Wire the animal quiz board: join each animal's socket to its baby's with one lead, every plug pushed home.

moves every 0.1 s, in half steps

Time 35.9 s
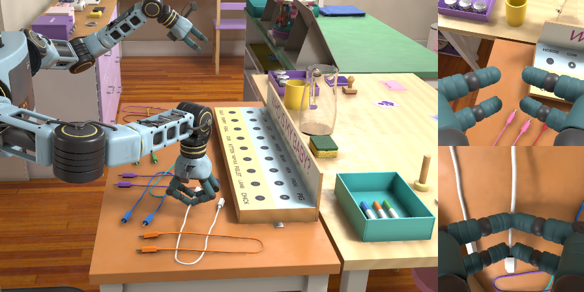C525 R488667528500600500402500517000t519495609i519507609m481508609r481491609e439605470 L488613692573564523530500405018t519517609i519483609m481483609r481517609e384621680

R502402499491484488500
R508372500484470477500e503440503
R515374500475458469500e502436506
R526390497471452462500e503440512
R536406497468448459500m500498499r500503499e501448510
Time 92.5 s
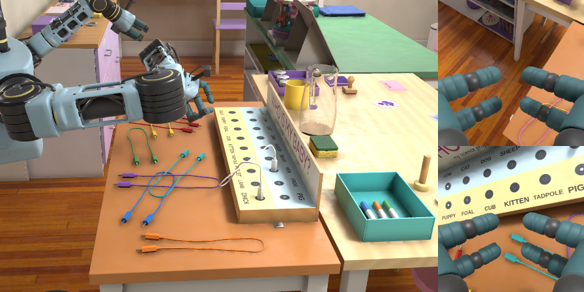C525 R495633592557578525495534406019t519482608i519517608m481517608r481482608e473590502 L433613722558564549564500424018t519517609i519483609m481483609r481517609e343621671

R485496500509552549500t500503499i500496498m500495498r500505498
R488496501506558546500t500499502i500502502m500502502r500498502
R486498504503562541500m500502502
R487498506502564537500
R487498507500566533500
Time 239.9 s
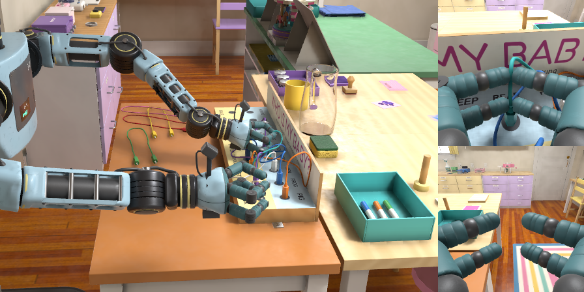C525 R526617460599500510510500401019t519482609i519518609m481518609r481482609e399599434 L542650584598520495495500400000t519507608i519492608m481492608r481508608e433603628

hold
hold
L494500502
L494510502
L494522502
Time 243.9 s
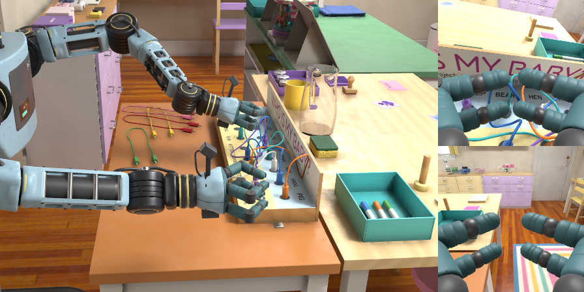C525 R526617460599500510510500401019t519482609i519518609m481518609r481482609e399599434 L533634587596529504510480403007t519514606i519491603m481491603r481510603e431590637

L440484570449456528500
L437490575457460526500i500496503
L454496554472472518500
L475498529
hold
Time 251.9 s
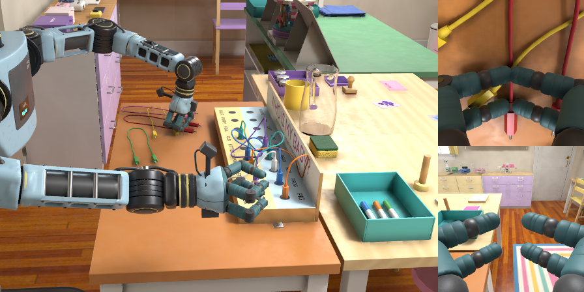C525 R526617460599500510510500401019t519482609i519518609m481518609r481482609e399599435 L468674653481598507536500593000t519505609i519494610m481491607r481509607e408602672

L532498489500498500500
L523500494500498500500
L512502497t500496498i500505496
Lt500500498i500501497m500498500r500502500
Lt500507500i500494499m500495502r500505502
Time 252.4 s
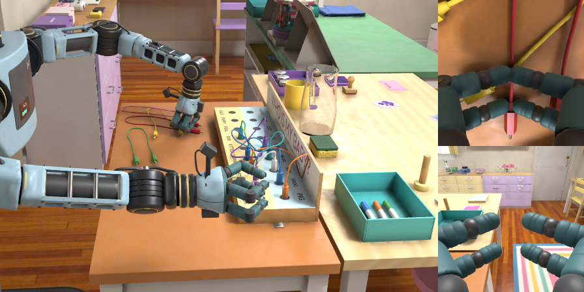C525 R526617460599500510510500401019t519482609i519518609m481518609r481482609e399599434 L473674651481598507535500594000t519505610i519493610m481490607r481510607e411602668

Lt500512499i500490499m500492502r500507502
Lt500511500i500490500m500493502r500506502
Lm500494502r500506502
Lm500495502r500505502
Lr500505502
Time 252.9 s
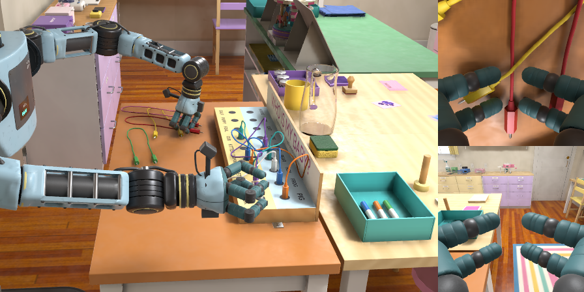C525 R526617460599500510510500401019t519482609i519518609m481518609r481482609e399599434 L473673651481598507535500594018t519517609i519483609m481484608r481516608e411602668

L496504501499500498500m500496502
L498506501497500490500
L498510501492500479500
L499512502490500472500m500497502r500503502
L498514501488500470500
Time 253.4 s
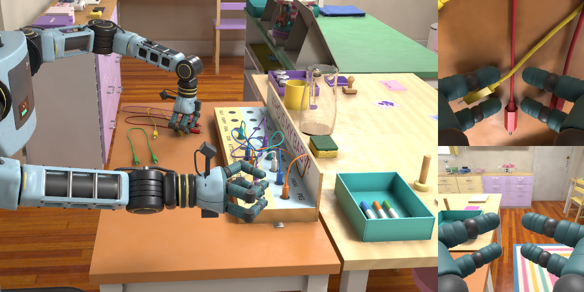C525 R526616460599500510510500401019t519482609i519518609m481518609r481482609e399599435 L473674651493600503535500594019t519518609i519483609m481482608r481518608e407602672

L498514501492500479500m500497503
L498512501495500489500r500503503
Lm500498503r500502503
hold
Lt500500501i500499501
L499512502m500498503
hold
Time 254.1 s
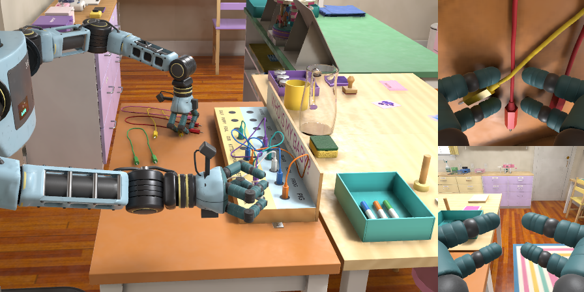C525 R526617460599500510510500401019t519482609i519518609m481518609r481482609e399599435 L474675651501600500534500594018t519517609i519483608m481482609r481518609e403603675

hold
Lt500495501i500504501m500504501r500496501
hold
Lt500495500i500504500m500505500r500495500
L498512501t500495500i500504500m500505500r500495500
Lt500496501i500504501m500504501r500496501
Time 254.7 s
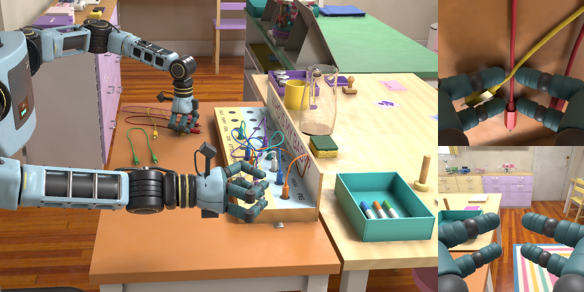C525 R526617460599500510510500401019t519482609i519518609m481518609r481482609e399599435 L474675651500600500534500594006t519510608i519488608m481488608r481512608e403603675

Lt500496501i500504501m500504501r500496501
Lt500496501i500504501m500504501r500496501
Lt500496501i500504501m500504501r500496501
Lt500496501i500504501m500499501r500501501
Lt500495500i500504500
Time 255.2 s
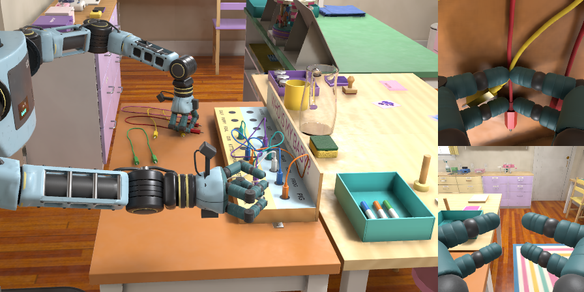C525 R526616460599500510510500401019t519482609i519518609m481518609r481482609e399599435 L474675651500600500534500594000t519506609i519491609m481491609r481510609e403603675

Lt500499499i500502499m500503499r500497499
Lt500497497i500506496m500507496r500493496
Lt500495495i500510493m500511493r500489493
hold
L497508503
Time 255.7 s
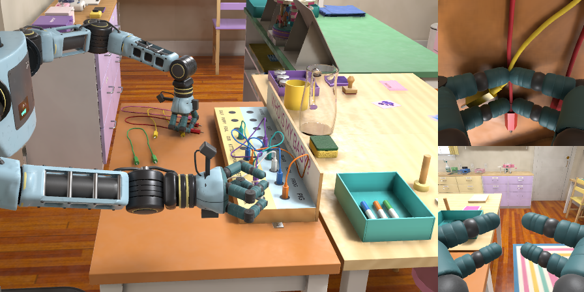C525 R526617460599500510510500401019t519482609i519518609m481518609r481482609e399599435 L474675651500600500534500594000t519505608i519492608m481492608r481509608e403603675

L497506503
L497498503
L497490503
L497472503
L498452501t500495497i500508495m500508495r500492495
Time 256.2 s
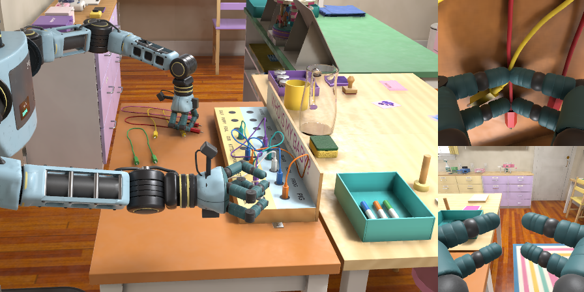C525 R526617460599500510510500401019t519482609i519518609m481518609r481482609e399599435 L474673651500600500534500594000t519505608i519492608m481492608r481508608e402603675

L498448499t500497498i500504497m500505497r500495497
L498464499t500498499i500503498m500503498r500496498
hold
Li500504498m500504497
hold
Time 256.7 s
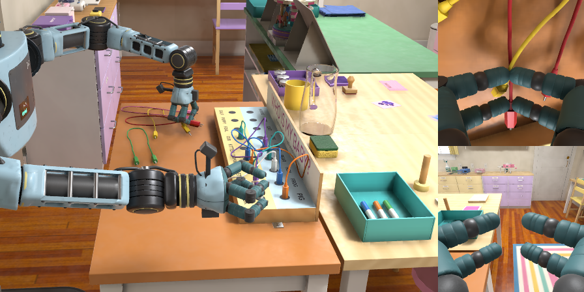C525 R526617460599500510510500401019t519482609i519518609m481518609r481482609e399599435 L474667651500600500534500594000t519506609i519491608m481491609r481509609e402601676

hold
hold
hold
L498502501
L498514501
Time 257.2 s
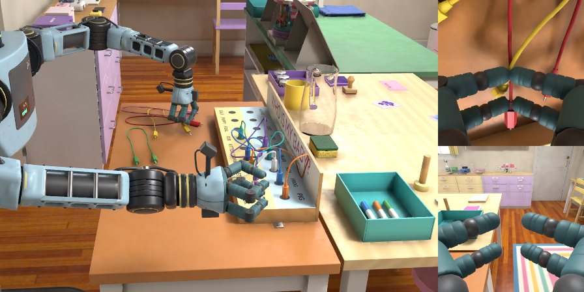C525 R526617460599500510510500401019t519482609i519518609m481518609r481482609e399599434 L474667651500600500535500594000t519506609i519492609m481491609r481509609e402601676

L498528501
L498536501
L498536501
L498530501m500504498
L498522501i500503498e507502496
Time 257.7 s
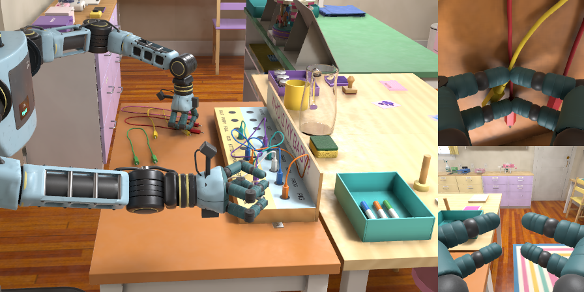C525 R526616460599500510510500401019t519482609i519518609m481518609r481482609e399599435 L474673651500600500534500594000t519506609i519492609m481495605r481507608e402603675

Lt500501499i500501498m500498502r500501499
L499512502t500507500i500495500m500492504r500506500
Lt500511500i500491500m500488505r500509500
Lt500510501i500491501m500487506r500509502
Lt500506500m500487506r500506501
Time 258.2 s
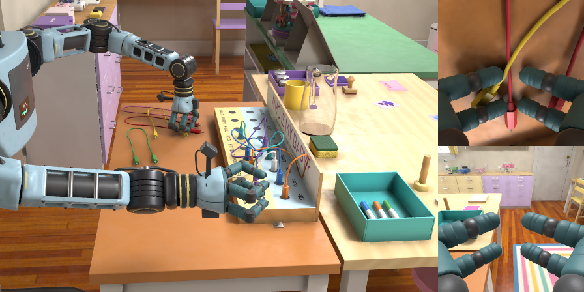C525 R526617460599500510510500401019t519482609i519518609m481518609r481482609e399599435 L474674651500600500534500594016t519516609i519484609m481487606r481516609e403602675

Lm500488505
Lm500490505
L494504502m500492504
L485504504
L472504510m500497503
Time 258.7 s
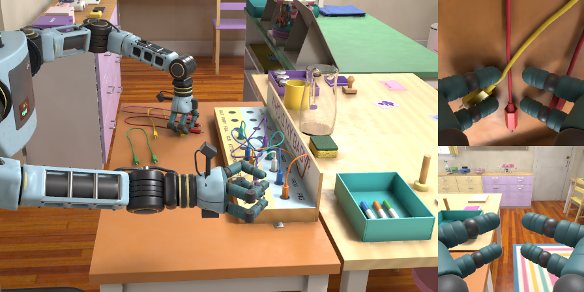C525 R526617460599500510510500401019t519482609i519518609m481518609r481482609e399599435 L473674651500600500534500594019t519518609i519483609m481479609r481517609e402602675

L459504515m500498503
L449504520m500499503
L447504520m500499503
L451502519m500500503
L462496514
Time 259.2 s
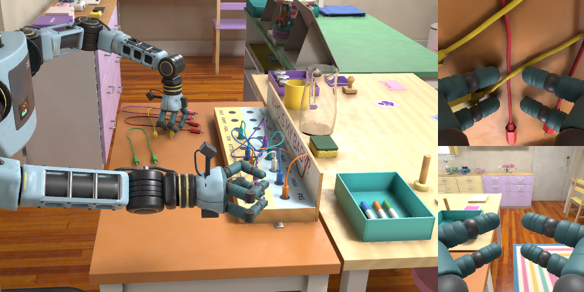C525 R526617460599500510510500401019t519482609i519518609m481518609r481482609e399599435 L465674654501600500534500594019t519518609i519482609m481480609r481518609e394602680

L475488509m500500502
L493474504m500500502
L509458495m500501500
L530450490m500502498
L545452482
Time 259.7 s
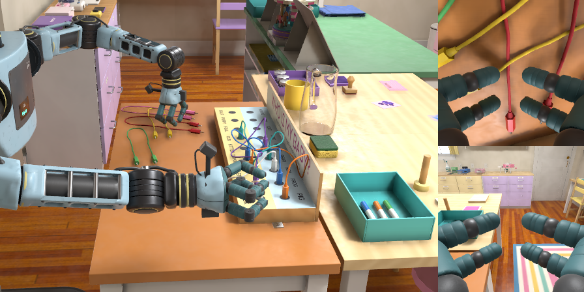C525 R526616460599500510510500401019t519482609i519518609m481518609r481482609e399599435 L465668654500600500535500594019t519518609i519482609m481481611r481518609e393601680

L555462479
L553474480
L538484486e538490478
hold
L505496497
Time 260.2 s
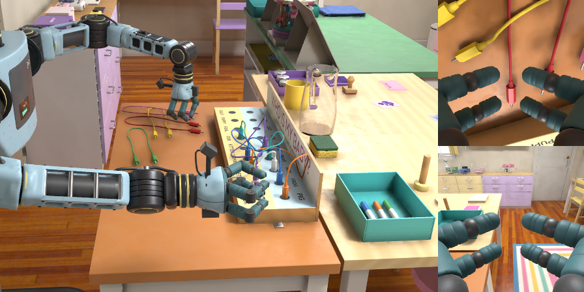C525 R526617460599500510510500401019t519482609i519518609m481518609r481482609e399598435 L474664651500600500534500594019t519518609i519482609m481482609r481518609e401599676

hold
hold
hold
L500516500
L502530499500498500500
L502542499
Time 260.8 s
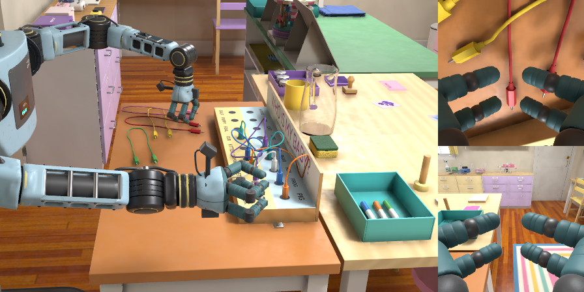C525 R526617460599500510510500401019t519482609i519518609m481518609r481482609e399598435 L474666651500600500534500594019t519518609i519482609m481482609r481518609e402600676

L502546499
L500544500
L498540501
L498532501
L498524501
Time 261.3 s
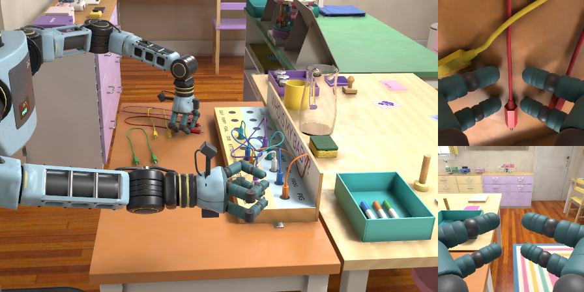C525 R526617460599500510510500401019t519482609i519518609m481518609r481482609e399598435 L474674651499600500534500594019t519518609i519482609m481482609r481518609e403603675

L498514501
Li500500501
Lt500496501i500504501m500504501r500496501
hold
Lt500496501i500504501m500504501r500496501
